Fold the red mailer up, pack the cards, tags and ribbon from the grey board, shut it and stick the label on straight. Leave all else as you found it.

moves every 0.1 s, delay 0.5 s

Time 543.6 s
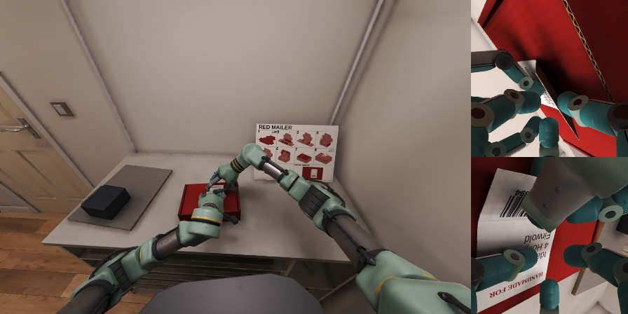C538 R473632366430571491430435529028t500479646i520511646m481511646e561596318 L477631350495562579504579439017t500516646i515491647m486491647e421624282

R501512497t500490503 Lt500506503
Rt500488503 L500500500t500507504
Rt500487504 L500500499t500507504
L500499496t500508504
L500500492
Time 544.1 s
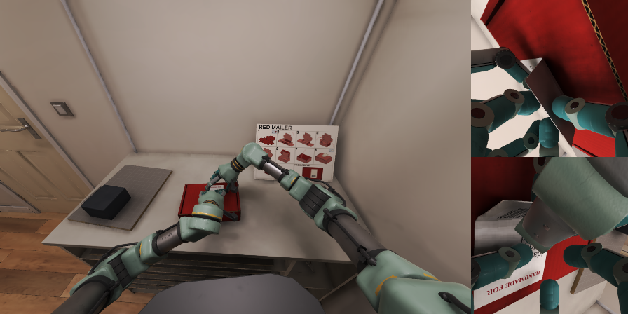C538 R474632366430571491430435529030t500476647i520511646m481511646e561595318 L477631352495562579504579439014t500512644i515491647m486491647e420623284

L500500491t500507503
Rt500485505 L500500493
Lt500501500
Lt500499499
Rt500484505 Lt500497499
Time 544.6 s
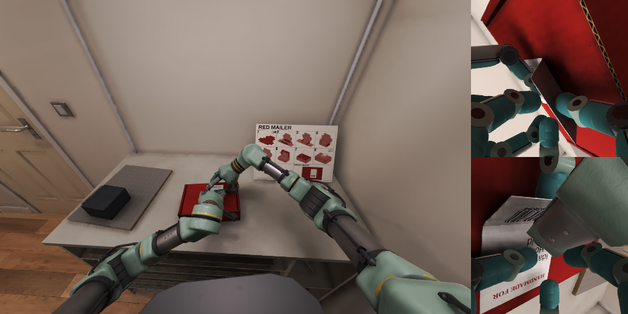C538 R474633366431571491430435529027t500480645i520511646m481511646e561596319 L477631352495562579504579439017t500516646i515491647m486491647e420623285

Lt500496498
Lt500496498
L500498496t500496498
L500498494t500496498
Rt500483505 L500498492t500496498
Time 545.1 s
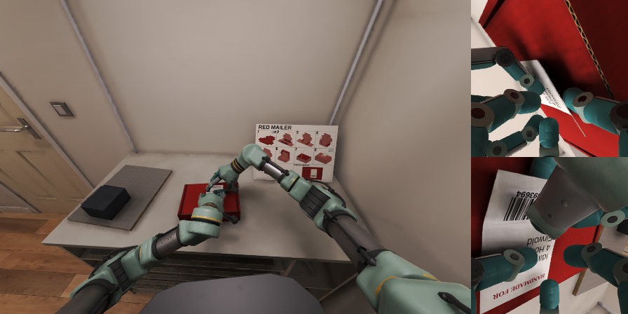C538 R474633365431571491430436530027t500480645i520511646m481511646e561596318 L477631350495562579504579439021t500522649i515491647m486491647e420624283

L500498492t500499500
L500499493
L500499493
hold
Rt500483505
